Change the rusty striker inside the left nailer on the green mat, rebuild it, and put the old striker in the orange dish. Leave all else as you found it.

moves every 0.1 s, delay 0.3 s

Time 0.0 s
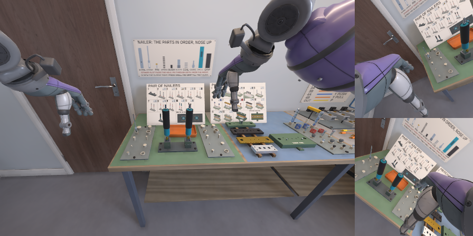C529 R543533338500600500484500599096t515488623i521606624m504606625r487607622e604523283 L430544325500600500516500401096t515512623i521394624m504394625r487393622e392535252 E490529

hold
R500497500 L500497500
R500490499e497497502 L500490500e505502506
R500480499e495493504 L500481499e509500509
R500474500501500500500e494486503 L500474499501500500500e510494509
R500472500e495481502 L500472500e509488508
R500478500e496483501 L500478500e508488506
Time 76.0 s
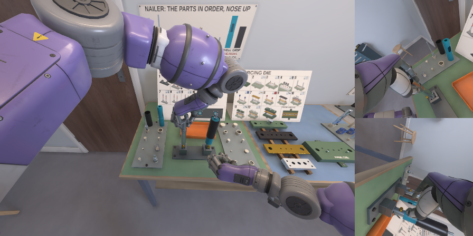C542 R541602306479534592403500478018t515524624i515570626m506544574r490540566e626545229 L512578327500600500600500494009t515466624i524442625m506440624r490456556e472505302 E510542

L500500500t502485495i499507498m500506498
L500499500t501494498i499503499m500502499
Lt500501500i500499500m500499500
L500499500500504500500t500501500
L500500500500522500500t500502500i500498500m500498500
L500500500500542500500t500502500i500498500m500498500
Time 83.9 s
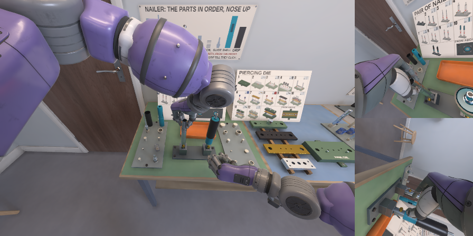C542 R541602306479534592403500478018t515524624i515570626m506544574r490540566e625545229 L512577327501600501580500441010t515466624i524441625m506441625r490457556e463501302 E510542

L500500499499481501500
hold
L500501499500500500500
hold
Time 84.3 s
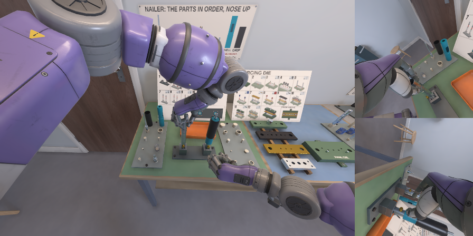C542 R541602306479534592403500478018t515524624i515570626m506544574r490540566e626545229 L512578327500600500600500493010t516466624i524441625m506441625r490457556e472506302 E510542

hold
L500500501t501492498i499504499m500504499
L500499501t500499500i500501500m500501500
Lt500501500i500499500m500499500
L500500500500504500500t500501500i500498500m500499500
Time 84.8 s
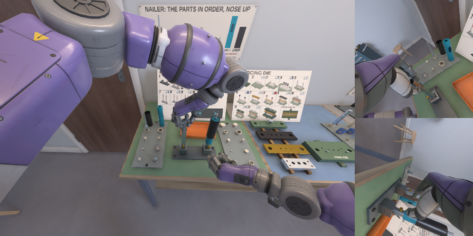C542 R541602306479534592403500478018t515524624i515570626m506544574r490540566e626545229 L512578326500600500600500493010t516466624i524441625m506441625r490457556e472506302 E510542

L500500500500522500500t500502500i500498500m500498500
L500500500500542500500t500502500i500497500m500497500e482484497
L499499500500554500500t500503500i500497500m500496500
L499499500500556500500r500500501e467484497
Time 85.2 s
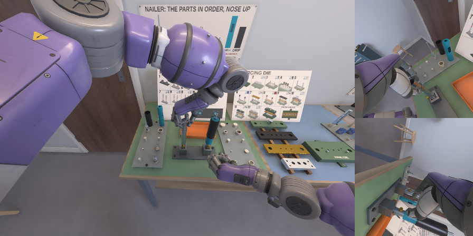C542 R541602306479534592403500477018t515524624i515570626m506544574r490540566e626545229 L512577327500600500599500488014t515469624i524439626m506440625r490457556e470505302 E510542

L500499500500556499500i500498500r500502505
L500500499500555499500m500499500r500501505e457492496
L500500499500555500500r500501505
L500500500500556500500r500501505e449500493
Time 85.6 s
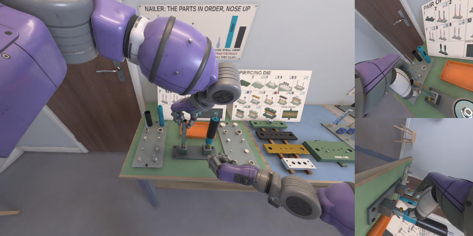C542 R541601306479534592403500477018t515524624i515570626m506544574r490540566e626545229 L512577327500600500563500423021t515471625i524436626m506436626r490457556e457498301 E510542

L499501500499555500500
L499500500499555499500r500501503e451507489
L499500501500551499500
L500499501500545499500r500500501
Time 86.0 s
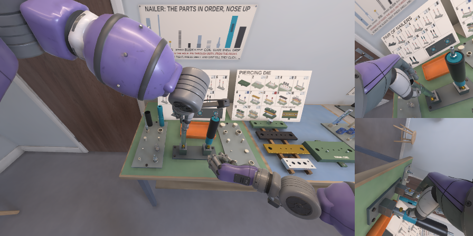C542 R541602306479534592403500477018t515524624i515570626m506544574r490540566e626545230 L512577326499600500490500401022t515472624i524435626m506435626r490459563e438498298 E510542

L500501501499540499500
L500500502499536499500
L500500502500534499500e487524503
L500499502500535499500e488541508
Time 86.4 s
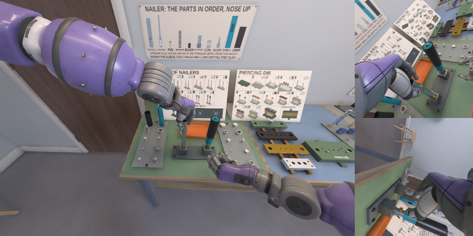C542 R541602306479534592403500477018t515524624i515570626m506544574r490540566e626545229 L512577326499600500427499432022t515472624i524435626m506435626r490459565e425501295 E510542

L499501501500538500500e491554511
L499501501500543500500e502553512
L499501500500548500500
L500500501500552500500
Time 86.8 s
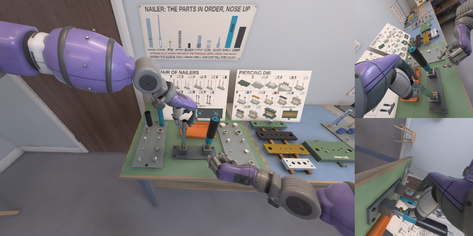C542 R541602306479534592403500477018t515524624i515570626m506544574r490540566e626546229 L512577326500600500403500475022t515472624i524435626m506435626r490459566e420515297 E510542

L501501500500555500500e543514518
L501500500500557500500
L501500500500556501500
L501501500500557501500e559496510
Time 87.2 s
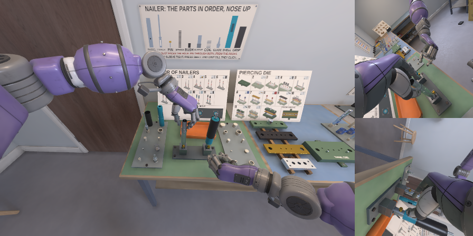C542 R541602306479534592403500478018t515524624i515570626m506544574r490540566e626545229 L511577327500600500410500543022t515472624i524435626m506435626r490459566e431528303 E510542

L501501500501556501500
L501499500502557501500e553490501
L500500500502555502500e547487498
L500499501502556502500e541480495
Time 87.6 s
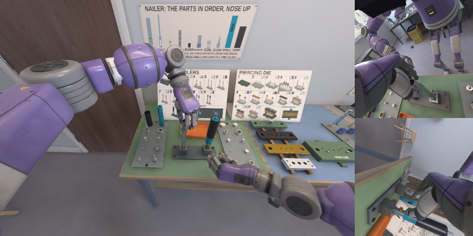C542 R541601306479534592403500478018t515524624i515570626m506544574r490540566e626545229 L512577326501600499469501595022t515472624i524435626m506435626r490459566e453528307 E510542

L499500501501544502500e528482495
L500499501501522502500
hold
hold
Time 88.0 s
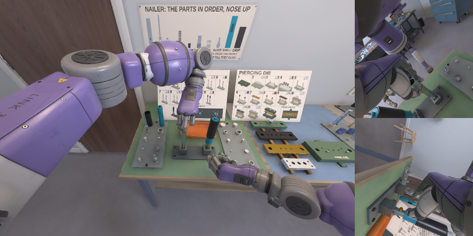C542 R541602306479534592403500478018t515524624i515570626m506544574r490540566e625546229 L512578326501600499546500589022t515472624i524435626m506435626r490459566e469522306 E510542

L499500501
Lt500495500i500506500m500506500
hold
Lt500495500i500506500m500506500
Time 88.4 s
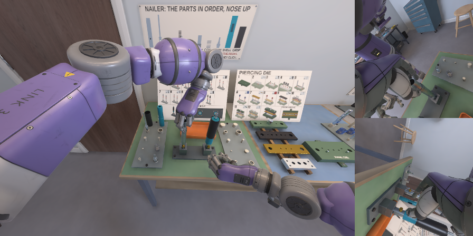C542 R541602306479534592403500478018t515524624i515570626m506544574r490540566e626545229 L512577326500600499555501583022t515472624i524435626m506435626r490459566e470522306 E510542

Lt500495500i499506500m500506500
Lt500497499i499502499m500502499
Lt500492498i499503499m500503498r500500499
Lt501487496i499505498m499504497r500500497
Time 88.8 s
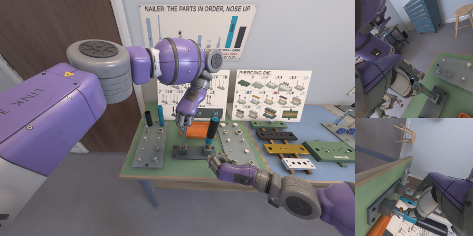C542 R541602306479534592403500478018t515524624i515570626m506544574r490540566e626545229 L511577326500600500555500583013t515468625i524440626m507441626r490459566e470521306 E510542

Lt501486495i499506498m499506497
L500500500500489500500t501486495i499508497m499507497r500500497
L500500500500467500500t501487496r500500497e485500502
L500500500500450500500
L500500501500445500500m500507497r500500497
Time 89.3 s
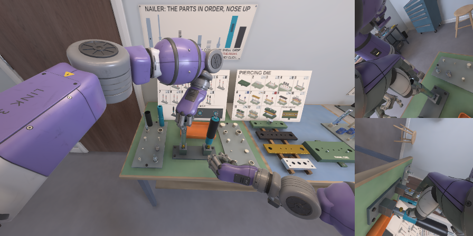C542 R541602306479534592403500478018t515524624i515570626m506544574r490540566e626545229 L512577326500600500554500584010t515466624i524441626m506441625r490459563e469522306 E510542

L500500500500445500500e453500501
L500500500500444500500t503487496r500499497
L499499500500444499500e444492493
L499499500500443499500
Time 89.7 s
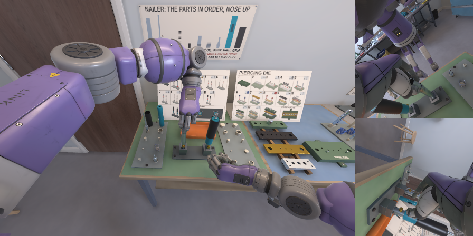C542 R541602306479534592403500477018t515524624i515570626m506544574r490540566e626545230 L512578327499600500489500599010t514467624i524442625m506441625r490459560e455522307 E510542

L499500500500443499500t504486496r500499498e448486485
L500500500500443499500
L500499499500447499500e469472482
L500500499500452499500
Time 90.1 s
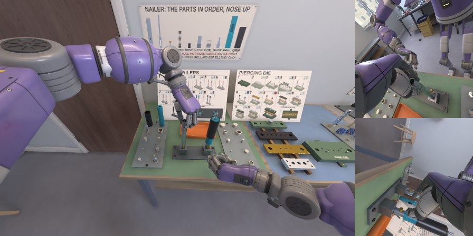C542 R541602306479534592403500477018t515524624i515570626m506544574r490540566e626546229 L512578327498600500420499560010t514467624i525442625m506442625r490458557e433518303 E510542

L500500499500456499500
L501500499500465499500e508456486
L501500499500475499500
L501500500500479500500
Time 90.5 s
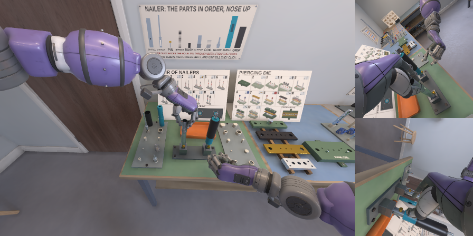C542 R541602306479534592403500477018t515524624i515570626m506544574r490540566e626545229 L512577327499600499400499491010t514467624i525442625m506442625r490458556e424505296 E510542

L500500500500480500500
L499500500500481501500e530466487
L499500499499480501500e517483493
L500501499499474500500e498504503
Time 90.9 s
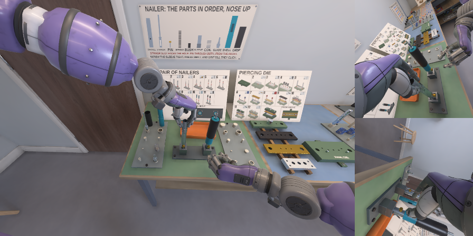C542 R541602306479534592403500477018t515524624i515570626m506544574r490540566e626545229 L512577326500600499410500456010t514467624i525442625m506442625r490458556e434487291 E510542

L500500501500468500500e488520511
L500500502501464500500e489528515
L501500502501458500500e500531519
L501500501501450500500e514533523
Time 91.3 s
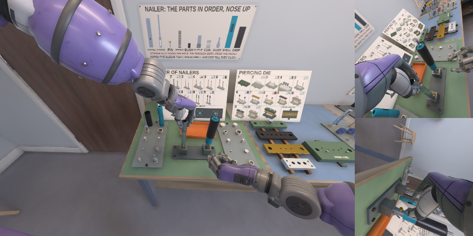C542 R541602306479534592403500478018t515524624i515570626m506544574r490540566e625546230 L511578326500600498429499429010t514467624i525442625m506442625r490458556e435487291 E510542

L500500500500446500500t505486496i498507498m500506498r500499500
L500500500500444500500
L500500499500444501500
L501501499499443501500
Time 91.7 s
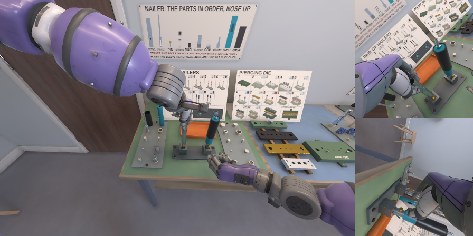C542 R541602306479534592403500478018t515524624i515570626m506544574r490540566e626545230 L512577327501600499486500401010t514467624i525442625m506442625r490458556e441498299 E510542

L500501499499443501500e545509504
L500501499499444501500t502487496i498509497e541506500
L500501499499443501500
L501501499499445501500e529515501
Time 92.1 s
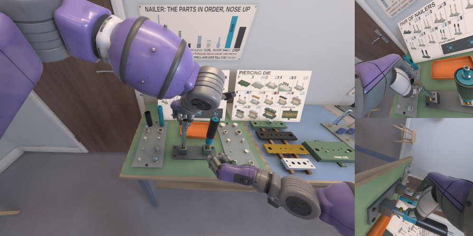C542 R541602306479534592403500478018t515524624i515570626m506544574r490540566e625546230 L512577327501600500561499421010t516466624i524441626m506442625r490457556e459501302 E510542

L501501499499462500500
L500500499499484500500
hold
L500501500500500500500
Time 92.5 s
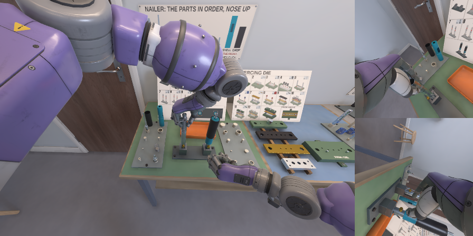C542 R541602306479534592403500478018t515524624i515570626m506544574r490540566e625545229 L512577327500600500599500487010t516466624i525441626m506442625r490457556e471505302 E510542

hold
hold
L500500500t502493498i499505499m500503499
L500499500t500499500i500501500m500501500
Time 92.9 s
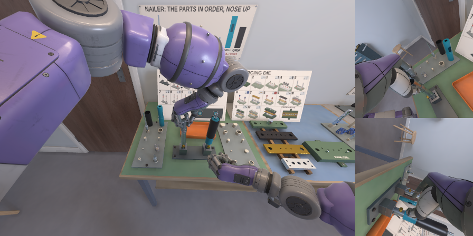C542 R541602306479534592403500478018t515524624i515570626m506544574r490540566e626545229 L512577327500600500600500493010t516466624i525441626m506442625r490457556e471505302 E510542

Lt500501500i500499500m500499500
L500500500500503500500t500501500i500498500m500498500
L500500500500522500500t500502500i500497500m500498500
L500500500500543500500t500502500i500497500m500497500e482484497
L500499500500554500500t500504500i499495500m500495500r500501503
L499499500500555500500t500502499r500501505
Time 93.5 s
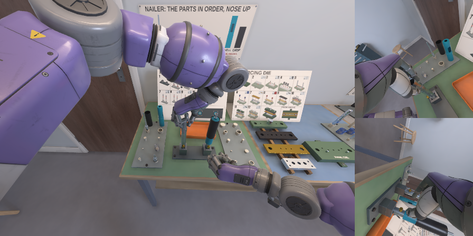C542 R541602306479534592403500477018t515524624i515570626m506544574r490540566e626545229 L512577327500600500599500489014t515469625i525439626m506440626r490457556e470504302 E510542

L500500500500556499500t500501500r500501505e460488497
L500500500500557499500r500501505
L500500500500556499500i500500499m500500499r500501505e451497495
L499500500500555499500r500501504
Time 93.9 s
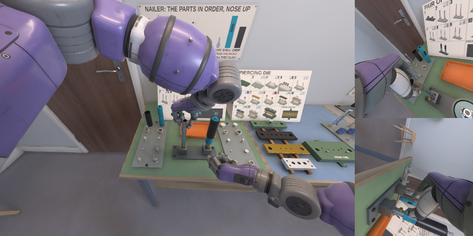C542 R541602306479534592403500477018t515524624i515570626m506544574r490540566e625545229 L512577327500600500565500424022t515472624i524434626m506435626r490458559e457498301 E510542

L499500500500556500500r500501503e447506491
L499500500500555500500
L500500500500550499500e462508490
L500500501499544499500
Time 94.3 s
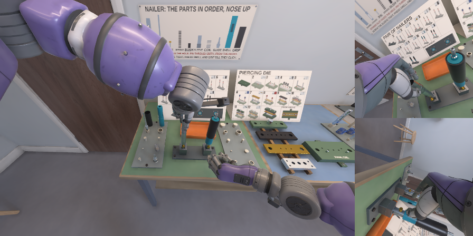C542 R541602306479534592403500477018t515524624i515570626m506544574r490540566e625546229 L512577326500600499489499401022t515472625i524434625m506435625r490459565e437499298 E510542

L500500501499540499500
L500500502499538499500
L500499502500535499500e486526503
L500499502500536499500e488543508
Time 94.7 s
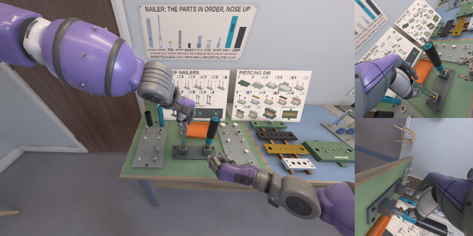C542 R541602306479534592403500478018t515524624i515570626m506544574r490540566e626546230 L512577326499600499427499431022t515472625i524434625m506435625r490460566e425502295 E510542

Re500502499 L499501501499538499500e493553510
L499501501499541499500e505548512
L500501501500545500500
L500501500501551500500
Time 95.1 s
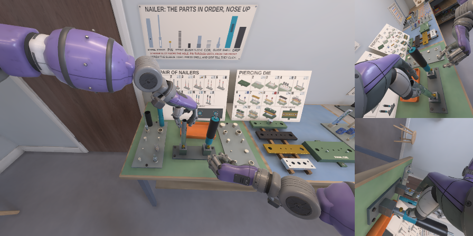C542 R541602306479534592403500477018t515524624i515570626m506544574r490540566e626546229 L512577326500600499403499477022t515472625i524434625m506435625r490460566e420516298 E510542

L501500500501556500500
L501500500500556500500e551509517
L501500500500556500500
L500501500500557501500e557495509
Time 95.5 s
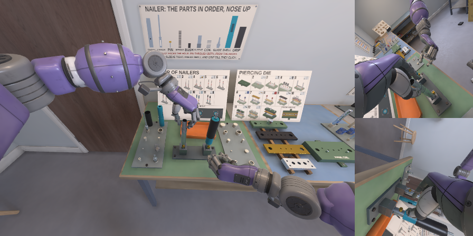C542 R541602306479534592403500478018t515524624i515570626m506544574r490540566e626546229 L511577326500600500410500543022t515472625i524434625m506435625r490460566e431528303 E510542

L500501500501556501500
L501499500502556501500e552490501
L501500500502556501500e547486498
L500500501502556502500e542477495
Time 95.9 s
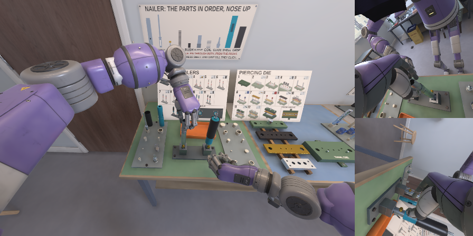C542 R541602306479534592403500478018t515524624i515570626m506544574r490540566e626546229 L511577326501600499469501595022t515472625i524434625m506435625r490460566e453528307 E510542

L499500501501544502500e527480494
L499499501501523502500
hold
hold
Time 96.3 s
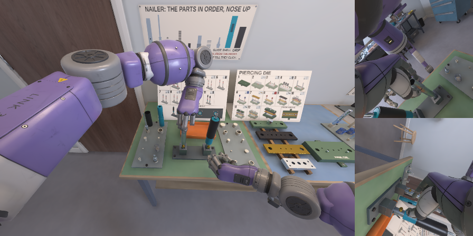C542 R541602306479534592403500478018t515524624i515570626m506544574r490540566e626546229 L512577326501600499538500593022t515472625i524434625m506435625r490460566e466524307 E510542

L500500501
Lt500494499i500504500m500504500
hold
Li500504500m500504500
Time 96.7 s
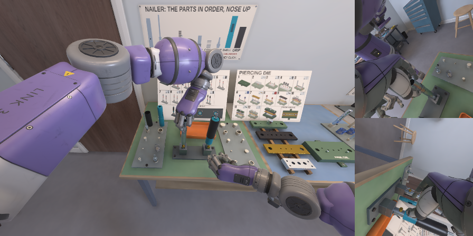C542 R541602306479534592403500478018t515524624i515570626m506544574r490540566e626546229 L512577326500600499556501583022t515472625i524434625m506435625r490460566e470521306 E510542

Lt500496500i500504500m500504500
Lt500502500i500504500m500504500
Lt500501500i499500500m501500500
Lt501495498i499501499m500501499r500500499
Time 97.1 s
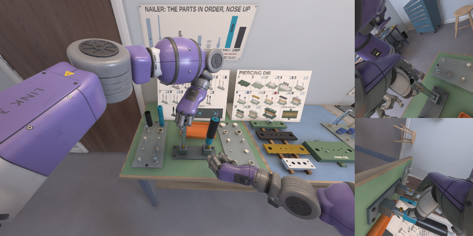C542 R541602306479534592403500477018t515524624i515570626m506544574r490540566e626546229 L512577327500600500555500583014t515467624i524438625m506438625r490460566e470521306 E510542

Lt501488497i499502499m500502499r500500497
Lt501486496i499505499m499505498
Lr500500497
L500500500500488500500i499507498m500506497r500500497
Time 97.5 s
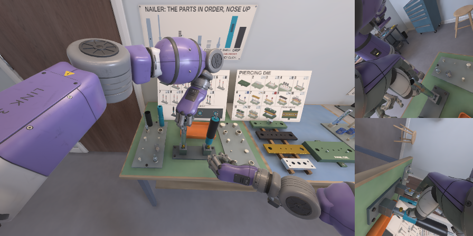C542 R541602306479534592403500477018t515524624i515570626m506544574r490540566e626546229 L512577327500600500555500583013t515468624i523439625m506440625r490460565e470521306 E510542

L500500500500467500500e485503503
L500500500500450500500r500500497
L499500501500445500500t502489497r500499497e460500503
L499500500500444500500
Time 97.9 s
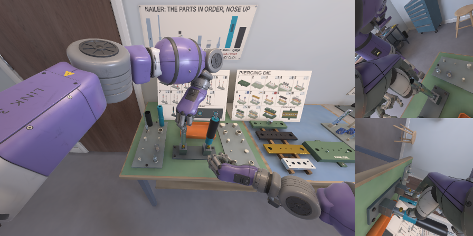C542 R541602306479534592403500478018t515524624i515570626m506544574r490540566e625546229 L512577326499600500545500589011t514465624i523439625m506440625r490459561e467522306 E510542

L500500500500443500500e446496497
L500500500500443499500i499505498r500499498
L500500500500443499500e445490489
L500500500500444499500
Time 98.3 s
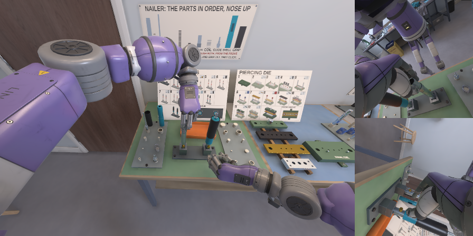C542 R541601306479534592403500477018t515524624i515570626m506544574r490540566e626545229 L512577326499600500470500595011t514466624i524440625m506440624r490459558e449521307 E510542

L500500500500445499500e457479482
L500500500500447499500
L500500499500451499500t504488497m500505499r500499499e481464482
L500500499500456499500
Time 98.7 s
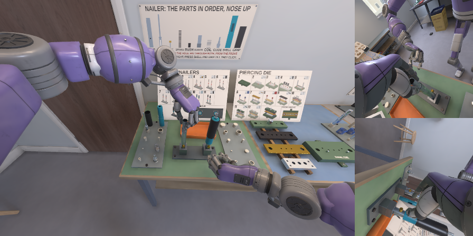C542 R541601306479534592403500477018t515524624i515570626m506544574r490540566e626545229 L512577327498600500410499543010t514466624i524440625m506440624r490458556e429515301 E510542

L501500499500465499500
L501500499500474500500e518457487
L501501500500479500500
L500501500500480500500
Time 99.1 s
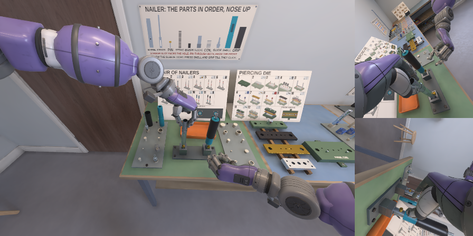C542 R541602306479534592403500477018t515524624i515570626m506544574r490540566e626546229 L512577327500600499403499477011t515465624i524439625m507440625r490457556e426500295 E510542

L499501499500481500500e528469488
L499501499499479501500e513487494
L500501500499475501500e497505503
L500501501500471500500e489518510
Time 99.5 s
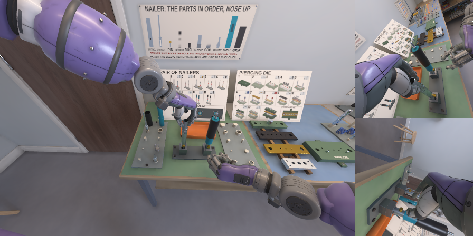C542 R541602306479534592403500478018t515524624i515570626m506544574r490540566e626546229 L512577327500600499414500450010t515465624i524439625m507440625r490457555e437483289 E510542

L500500502501469500500e489524514
L501501502501462500500e498528518
L501501501500452500500e510533522
L500500500500445500500e527527521
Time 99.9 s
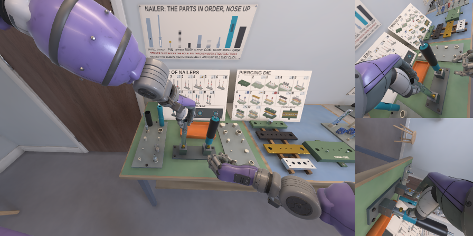C542 R541602306479534592403500478018t515524624i515570626m506544574r490540566e626546229 L512577326500600498437499422010t515465624i524439625m507440625r490457555e435488292 E510542

L499501500500444501500
L500498499500457501500
L501495499500479501500t500489496
L499493500
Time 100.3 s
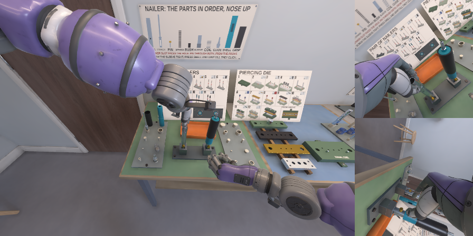C542 R541601306479534592403500478018t515524624i515570626m506544574r490540566e626546229 L512576327501600499500499400010t516465624i524439625m507441625r490457555e444497299 E510542

L499492500
L500493500499512500500e488495496
L501496500499532500500e470499495
L499499500500546500500e457504493
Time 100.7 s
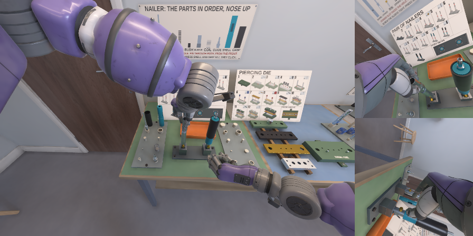C542 R541601306479534592403500478018t515524624i515570626m506544574r490540566e626546229 L512575327501600500528499404010t516465624i524439625m507440625r490457555e449497300 E510542

L499500500500550500500
L499501499500550499500
L500500500500550499500e463512491
L500500500500539499500
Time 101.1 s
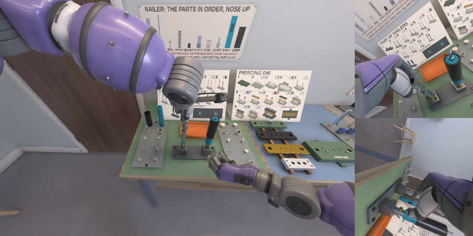C542 R541602306479534592403500477018t515524624i515570626m506544574r490540566e626546229 L512573327500600499482499402010t516465624i524439625m507440625r490457555e434498297 E510542

L500498501501519499500
L500500500500506499500
hold
hold
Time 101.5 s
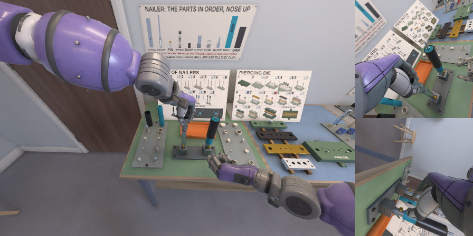C542 R541602306479534592403500477018t515524624i515570626m506544574r490540566e626546229 L512573327500600499429499429010t516465624i524439625m507440625r490457555e424501295 E510542

hold
L500494500
L500486500
L500474500e496495495
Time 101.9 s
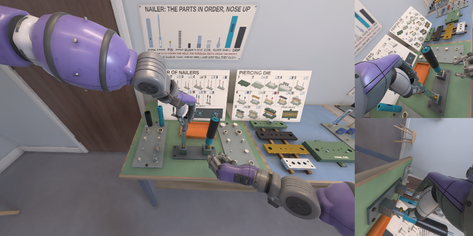C542 R541602306479534592403500477018t515524624i515570626m506544574r490540566e626546229 L512573327500600499428500431010t516465624i524439625m507440625r490457555e424502295 E510542

L499467500e494495494
L495468502
L490476504t500489496m499506497
L485492505499504500500
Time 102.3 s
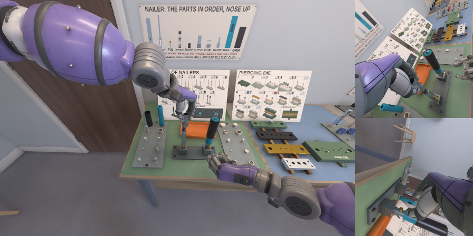C542 R541602306479534592403500478018t515524624i515570626m506544574r490540566e626546229 L512566326500600499428500430010t516465624i524439625m507440625r490457555e422499293 E510542

L481507507500508500500
L473522510500511500500
L466531512500512500500
L463536513500512500500
